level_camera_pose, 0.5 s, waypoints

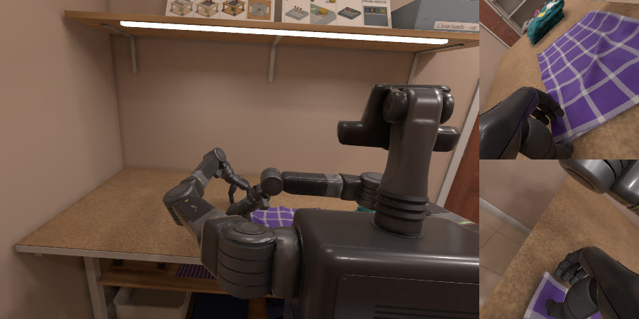R 20 486 667, 6 100 0, -99 6 13, 38, tips 15 22 124, 21 74 125, 4 74 125, -13 75 122, -27 77 109. L 31 486 881, 5 100 0, -100 5 1, 42, tips 14 -19 125, 21 -76 126, 4 -76 126, -13 -76 122, -28 -78 110. Base. Camera 510, 2 31 95, 100 -6 0
R505622417506600500401506513038t500500500i500500500m500500500r500500500l500500500 L508621470505600500400505501042t500500500i500500500m500500500r500500500l500500500 B500500500

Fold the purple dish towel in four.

R505625417506600500401506513039t500498500i500499500l500499500 L508625470505600500400505501043t501500500r500501500
